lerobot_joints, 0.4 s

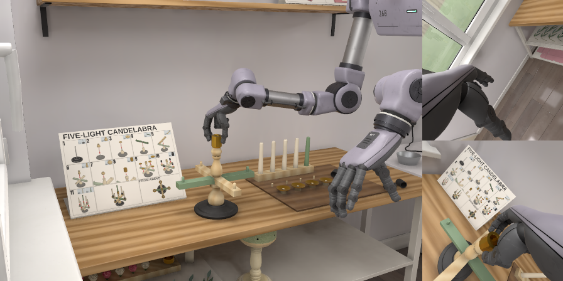R joints 6 -3 93 -33 -77 55, 481 -334 264, -1 0 -100, 59 -81 -1, 42, tips 15 18 124, 23 75 126, 5 76 125, -11 40 66, -27 37 59. L joints -22 10 132 0 -82 0, 317 326 304, -15 17 -97, -99 4 16, 96, tips 15 12 123, 26 -105 124, 5 -106 125, -16 -106 122, -40 -102 103. Torso joints 790. Base. Camera 735 995 618, -17 -95 -26, -98 17 0
{"right_j1.pos": 5.9, "right_j2.pos": -3.0, "right_j3.pos": 92.6, "right_j4.pos": -32.8, "right_j5.pos": -77.3, "right_j6.pos": 54.9, "right_grip.pos": 44, "right_thumb_x.pos": 14.6, "right_thumb_y.pos": 18.5, "right_thumb_z.pos": 124.0, "right_index_x.pos": 23.0, "right_index_y.pos": 75.3, "right_index_z.pos": 125.6, "right_middle_x.pos": 5.0, "right_middle_y.pos": 75.8, "right_middle_z.pos": 125.3, "right_ring_x.pos": -11.3, "right_ring_y.pos": 40.4, "right_ring_z.pos": 65.5, "right_little_x.pos": -27.0, "right_little_y.pos": 37.4, "right_little_z.pos": 59.1, "left_j1.pos": -22.1, "left_j2.pos": 10.2, "left_j3.pos": 132.2, "left_j4.pos": 0.3, "left_j5.pos": -82.0, "left_j6.pos": 0.2, "left_grip.pos": 100, "left_thumb_x.pos": 15.0, "left_thumb_y.pos": 12.0, "left_thumb_z.pos": 123.1, "left_index_x.pos": 25.9, "left_index_y.pos": -105.4, "left_index_z.pos": 124.4, "left_middle_x.pos": 5.0, "left_middle_y.pos": -106.2, "left_middle_z.pos": 125.3, "left_ring_x.pos": -16.1, "left_ring_y.pos": -106.3, "left_ring_z.pos": 121.7, "left_little_x.pos": -39.7, "left_little_y.pos": -102.0, "left_little_z.pos": 103.2, "t1.pos": 790.3, "forward.pos": 0.0, "left.pos": 0.0, "turn_left.pos": 0.0}

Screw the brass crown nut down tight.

{"right_j1.pos": -0.5, "right_j2.pos": 11.8, "right_j3.pos": 103.8, "right_j4.pos": 9.2, "right_j5.pos": -66.4, "right_j6.pos": 4.6, "right_grip.pos": 44, "right_thumb_x.pos": 14.6, "right_thumb_y.pos": 18.1, "right_thumb_z.pos": 124.0, "right_index_x.pos": 23.5, "right_index_y.pos": 75.3, "right_index_z.pos": 125.6, "right_middle_x.pos": 5.0, "right_middle_y.pos": 75.7, "right_middle_z.pos": 125.3, "right_ring_x.pos": -11.5, "right_ring_y.pos": 40.6, "right_ring_z.pos": 65.5, "right_little_x.pos": -27.3, "right_little_y.pos": 37.6, "right_little_z.pos": 59.0, "left_j1.pos": -22.1, "left_j2.pos": 10.1, "left_j3.pos": 132.2, "left_j4.pos": 0.2, "left_j5.pos": -82.0, "left_j6.pos": 0.1, "left_grip.pos": 100, "left_thumb_x.pos": 15.0, "left_thumb_y.pos": 12.0, "left_thumb_z.pos": 123.1, "left_index_x.pos": 25.9, "left_index_y.pos": -105.4, "left_index_z.pos": 124.4, "left_middle_x.pos": 5.0, "left_middle_y.pos": -106.2, "left_middle_z.pos": 125.3, "left_ring_x.pos": -16.1, "left_ring_y.pos": -106.3, "left_ring_z.pos": 121.7, "left_little_x.pos": -39.7, "left_little_y.pos": -102.0, "left_little_z.pos": 103.2, "t1.pos": 790.3, "forward.pos": 0.2, "left.pos": 0.1, "turn_left.pos": 0.0}
